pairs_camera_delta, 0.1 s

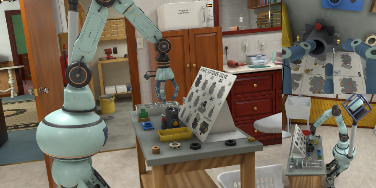R 123 19 1422, 8 98 19, 32 -20 93, 55, tips 0 -35 147, 30 18 147, -31 18 147. Base. Camera 449, -9 -98 -19

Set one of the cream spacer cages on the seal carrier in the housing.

position x=-18 y=-5 z=+49 rotation rx=-0.2 ry=-2.8 rz=-0.6 grip=+1 index index_x=+1 index_y=+0 index_z=+0 middle middle_x=-1 middle_y=+0 middle_z=+0 | base forward=+0 left=+0 turn_left=+0.0
